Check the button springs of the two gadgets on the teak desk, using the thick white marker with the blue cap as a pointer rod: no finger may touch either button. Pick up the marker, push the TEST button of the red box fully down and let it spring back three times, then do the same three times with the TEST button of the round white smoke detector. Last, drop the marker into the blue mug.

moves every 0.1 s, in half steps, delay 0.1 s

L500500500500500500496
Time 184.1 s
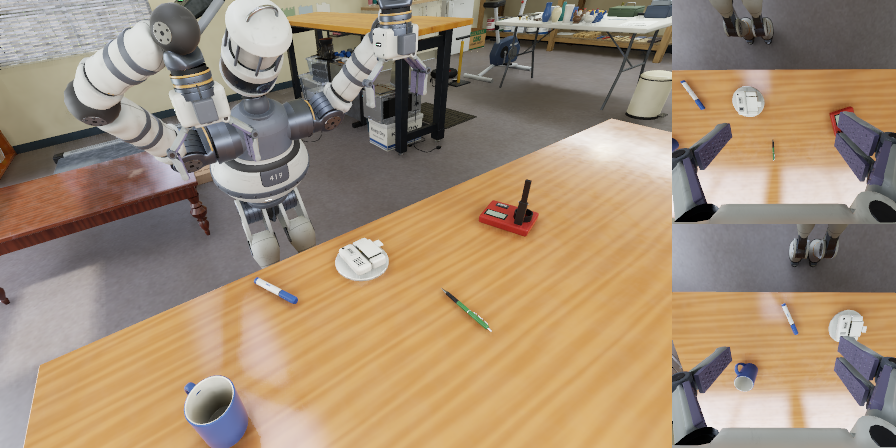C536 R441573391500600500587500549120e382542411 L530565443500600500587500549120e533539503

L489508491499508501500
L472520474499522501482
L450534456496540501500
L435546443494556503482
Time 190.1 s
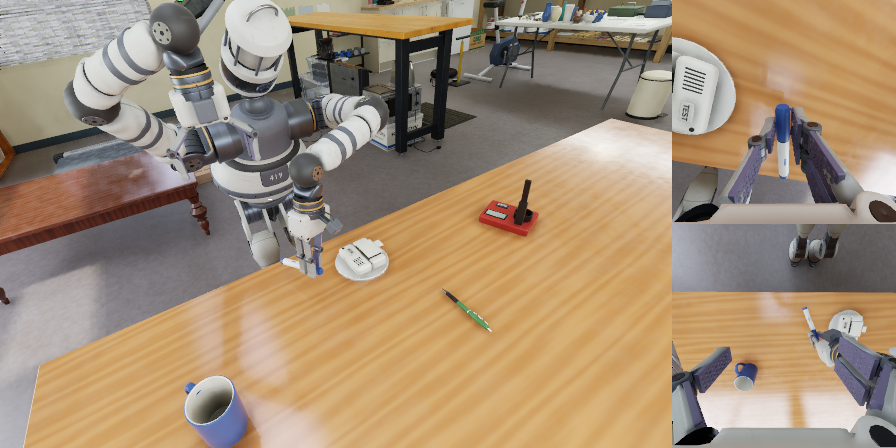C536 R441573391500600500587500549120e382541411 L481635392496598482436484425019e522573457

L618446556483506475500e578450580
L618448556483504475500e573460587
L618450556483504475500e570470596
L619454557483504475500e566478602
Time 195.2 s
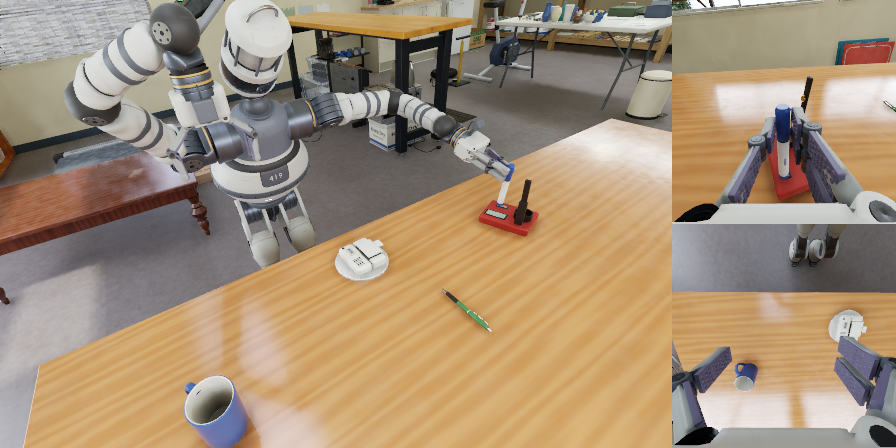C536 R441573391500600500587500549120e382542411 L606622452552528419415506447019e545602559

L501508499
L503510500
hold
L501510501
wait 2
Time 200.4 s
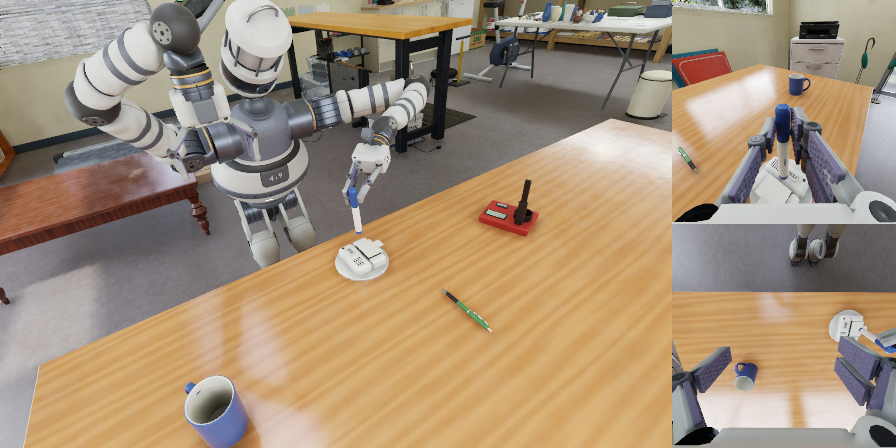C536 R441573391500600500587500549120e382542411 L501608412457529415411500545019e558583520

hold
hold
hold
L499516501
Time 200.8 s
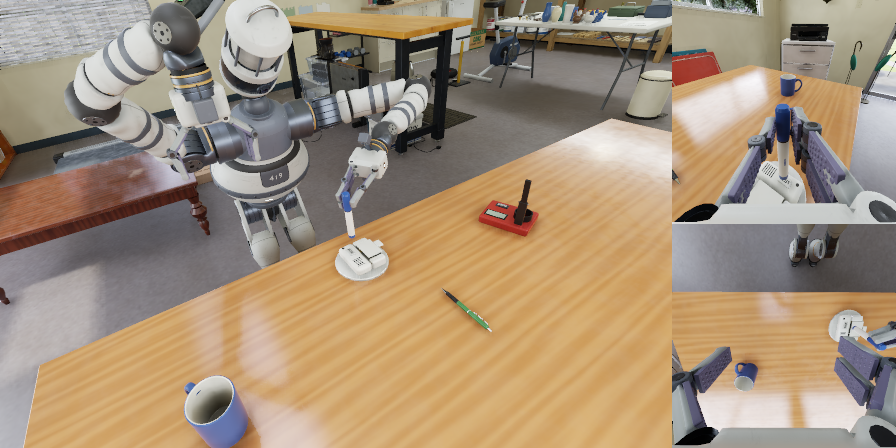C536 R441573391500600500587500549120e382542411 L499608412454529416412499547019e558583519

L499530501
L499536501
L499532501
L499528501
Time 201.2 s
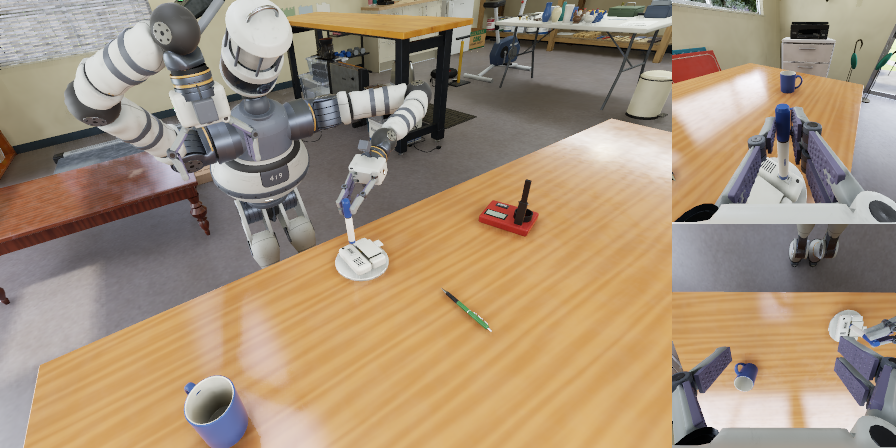C536 R441573391500600500587500549120e382542411 L499615412454529416412499547019e558588519

L500522500
L500516500
L500512500
L500510500
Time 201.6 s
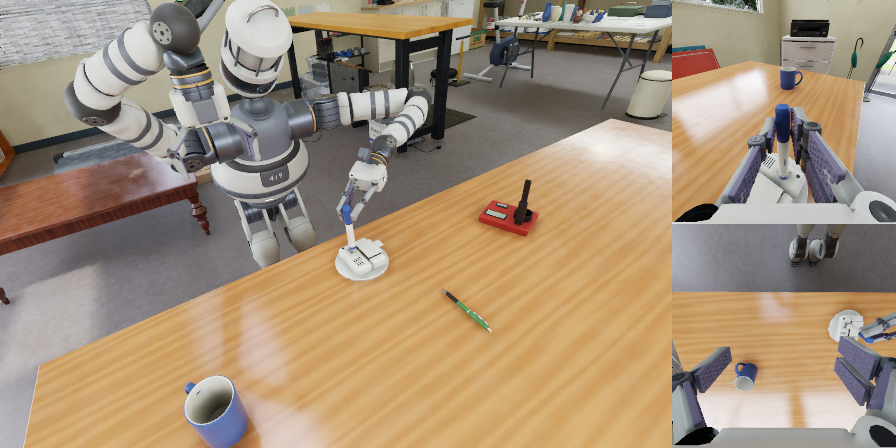C536 R441573391500600500587500549120e382542411 L499618412455529416412499547019e558591519

L500508500
L500504500
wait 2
L500504500
L500506500
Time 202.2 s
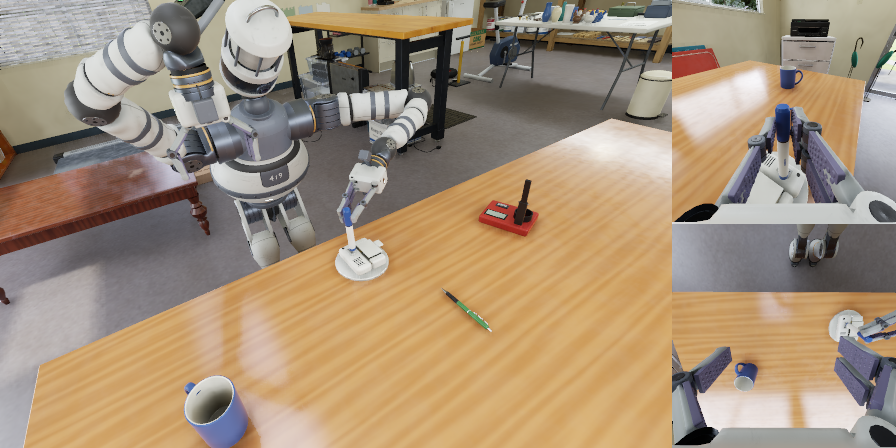C536 R441573391500600500587500549120e382542411 L499619412454528416412499547019e558592519

L500506500
L500504500501500499500
hold
hold
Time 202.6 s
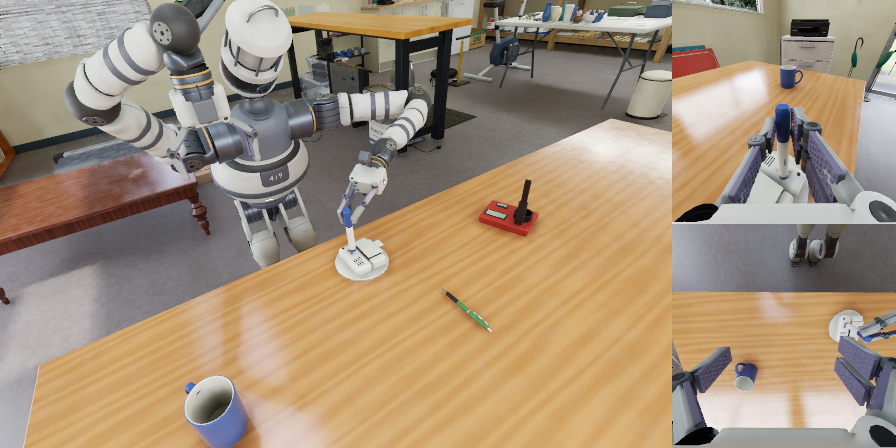C536 R441573391500600500587500549120e382542411 L499620412454528416412499547019e558593519

L500506500
L500508500
hold
hold
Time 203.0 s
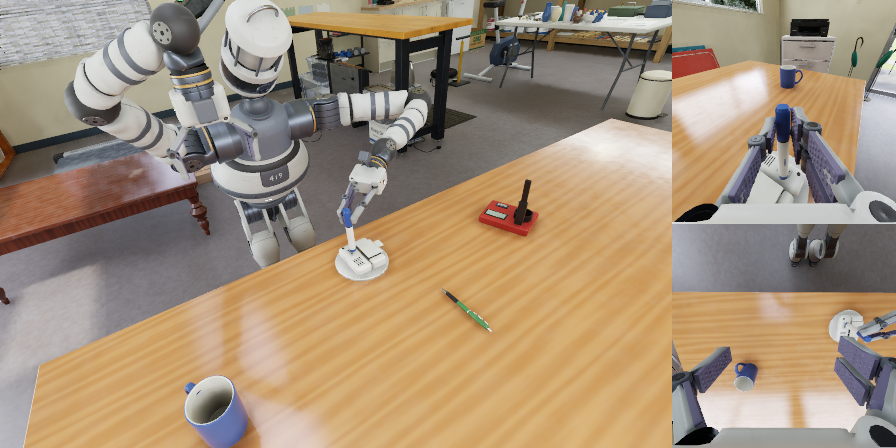C536 R441573391500600500587500549120e382542411 L499620412454528416412499547019e558593519

hold
L501494499
L501484499
L500482500
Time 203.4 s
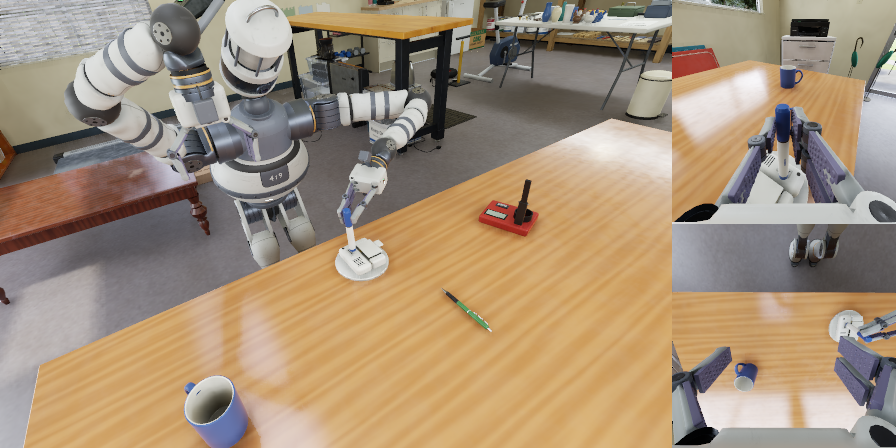C536 R441573391500600500587500549120e382542411 L499619412455529416412499547019e558591519

L499492501
L500506500
L501516499
L500518500
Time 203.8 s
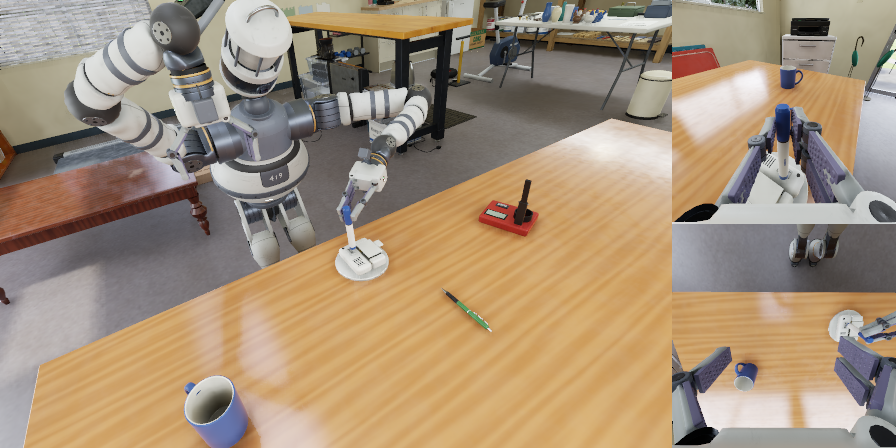C536 R441573391500600500587500549120e382542411 L499619412455529416412499547019e558591518

L500514500
L500510500
L500506500
L500496500
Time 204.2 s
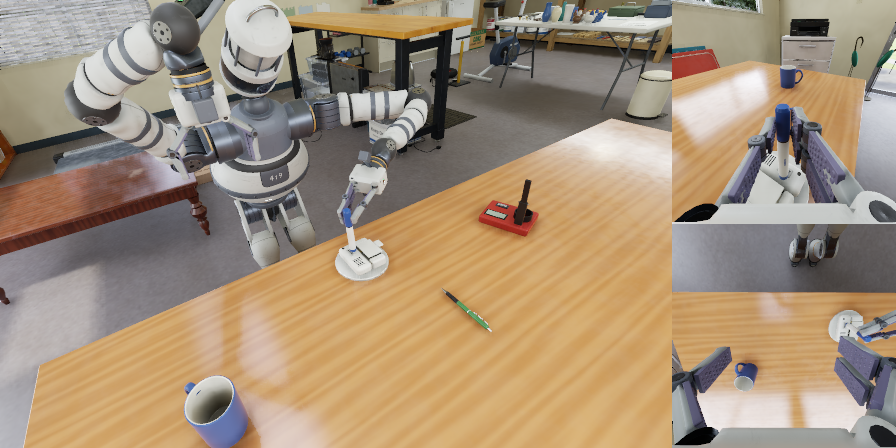C536 R441573391500600500587500549120e382542411 L499620412455528416412500547019e558593519

L500484500
L500482500
L499492499
L499506499
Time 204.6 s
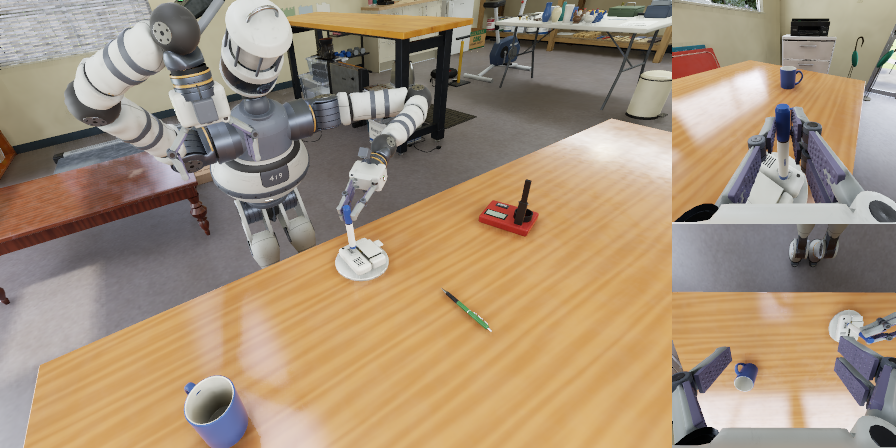C536 R441573391500600500587500549120e382542411 L499618412455529416412499547019e558590518

L500514500
L501516501
L500516500
hold
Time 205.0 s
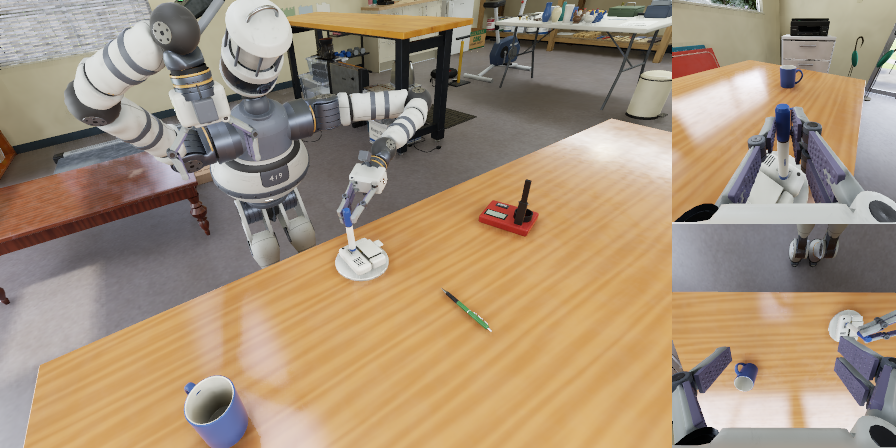C536 R441573391500600500587500549120e382542411 L499620412455528416412499547019e558593519

hold
L501508499
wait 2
L501494499
R501500499500498500493 L500480497501498501500
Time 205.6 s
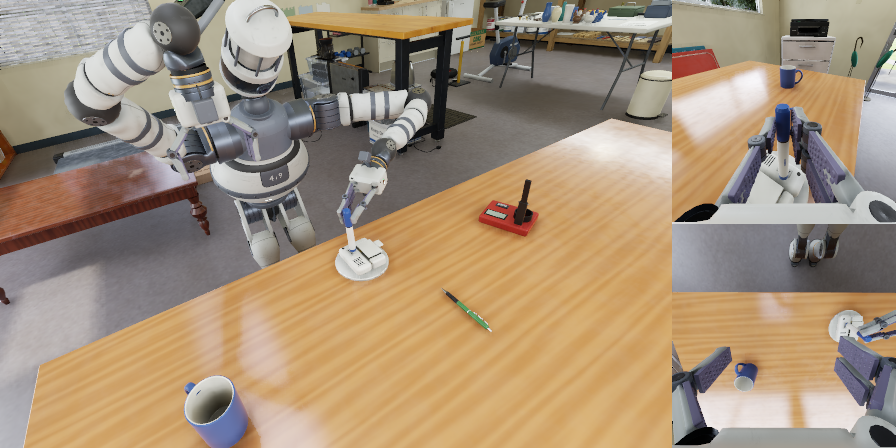C536 R441573391500600500587500549120e382542411 L499620412454528416412499547019e558592519

R499500496499494501500 L495462494501498507500
R496500490496488501467 L488448487502498517500
R494498484493480501500 L478430469504498531500
R490498480490472501460 L466418453506496543500
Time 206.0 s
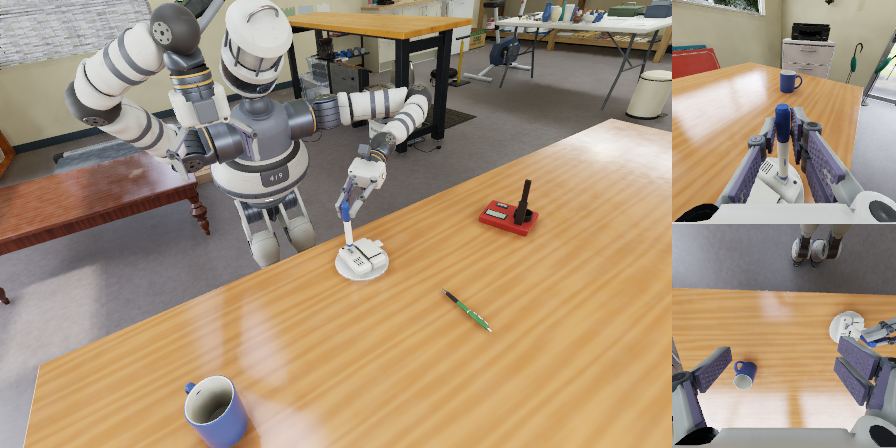C536 R441573390499600498584501554107e382542410 L497612410453526416412491546019e558588515

R488496478485464498468 L454414440509494551500
R490496477478460493479 L448414431508492557500
R491498475477458486500 L444418426507492558500
R494500476476454479500 L446424425506492557500
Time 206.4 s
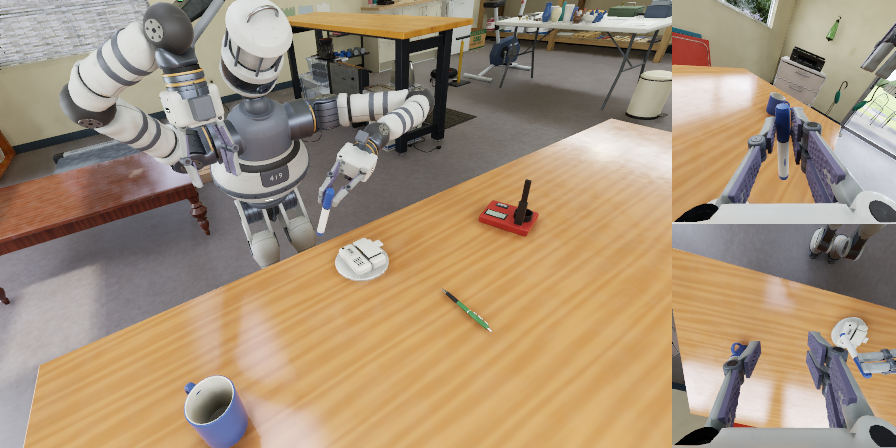C536 R439572385504599486568507573054e376543410 L487595398449515415419457541019e556592498

R496502477475452472500e430546482 L446432425506492554500
R498504480476454468500e429562478 L448440428506492551500
R504510480479456468500e435568478 L452450435506492548500
R508514482482458468500e443570481 L458460441505494544500
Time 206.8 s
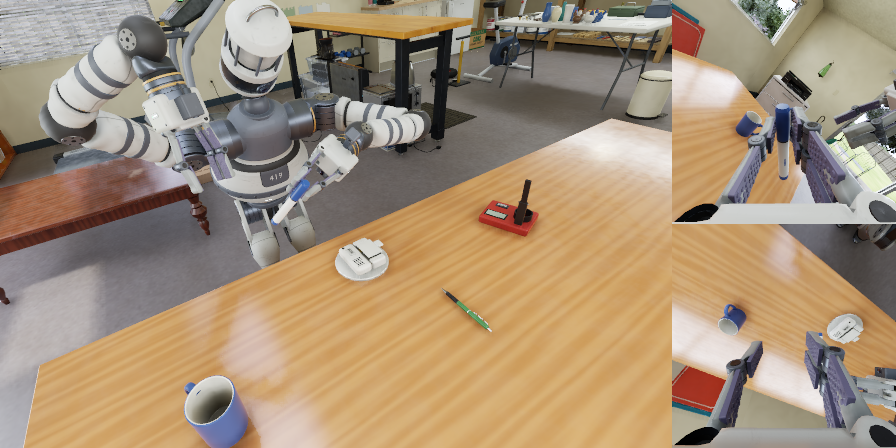C536 R438573381530592475543511590054e362554407 L476582383450501414439429535019e547602479

R511516485487466474500e455562486 L466470453504494534500
R512522489491476481500e469546493 L476486465503496524500
R509514495495486488500 L488494481
hold
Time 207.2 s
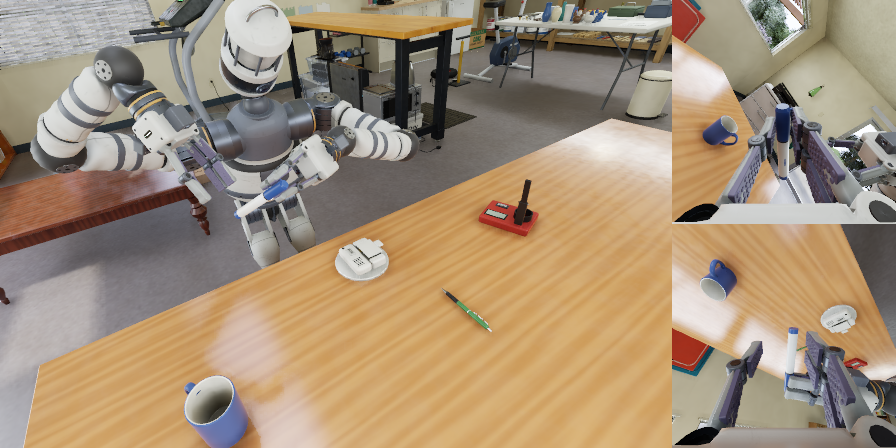C536 R440576378550583475524514596054e355564405 L469576374453494412455416530019e539608470

hold
hold
hold
hold
R523512498506508500500
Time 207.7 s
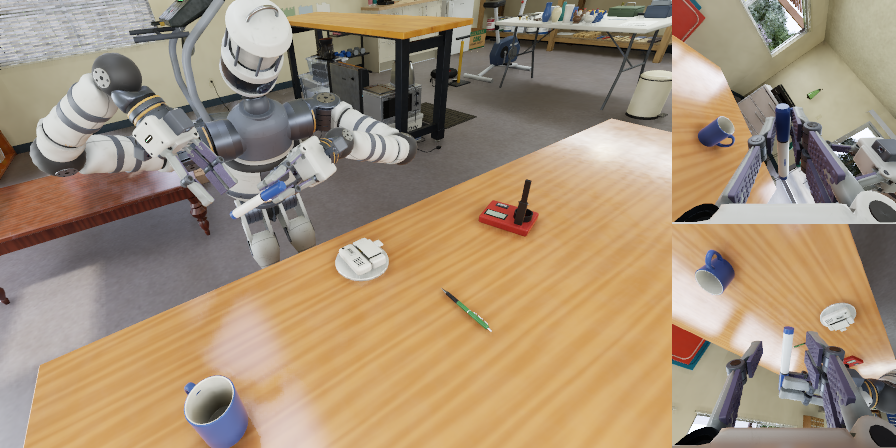C536 R440576378551583476523514596054e355564405 L469576374453493412455416531019e538608470

R541524495510514499500
R543534491509512498500
R529534490
R517530492
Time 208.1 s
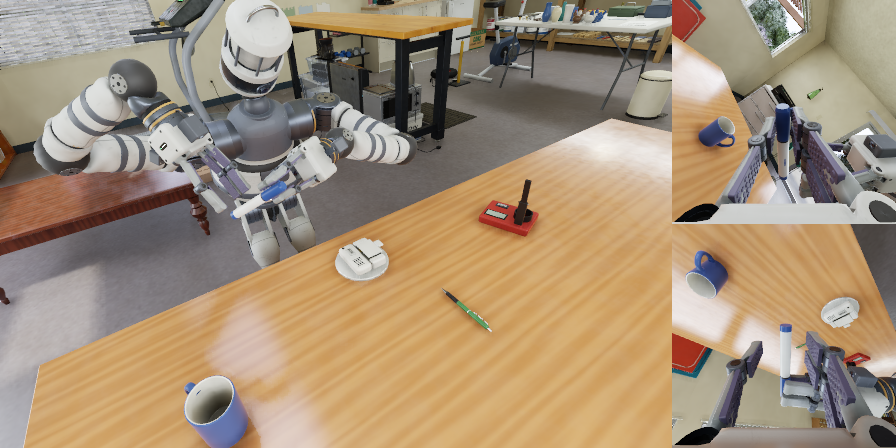C536 R447581376550583476530509595054e359563403 L469576374453493412455416531019e538608470

R512520495500500500500
R509514498
R506508497
hold
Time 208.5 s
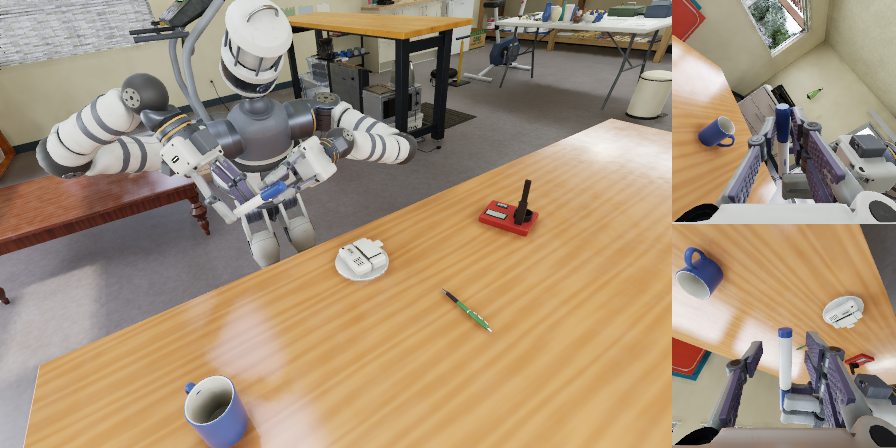C536 R449585376550584477530509595054e360564402 L469576374453493412455416531019e538608470

R500502500
R500502500500500500460
R500500500500500500460
R500500500500500500460
